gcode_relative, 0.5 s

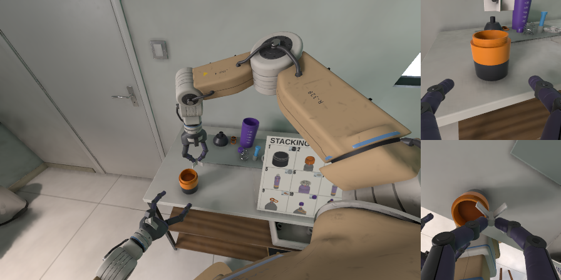R 457 -212 155, 0 0 -100, -26 -97 0, 7, tips 0 -12 146, 0 12 147. L 399 -81 48, 53 -82 -24, -84 -54 0, 104, tips 0 61 146, 0 -60 147. Base. Head -33 39. Camera 93 -47 577, 65 -42 -63, -54 -84 0

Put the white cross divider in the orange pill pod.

T1 G91 G1 X-6.9 Y42.5 Z-20.7 A-0.1 B-0.2 C26.9 S0.0
T2 G91 G1 X-0.1 Y0.3 Z0.1 A0.0 B0.0 C0.0 S104.4
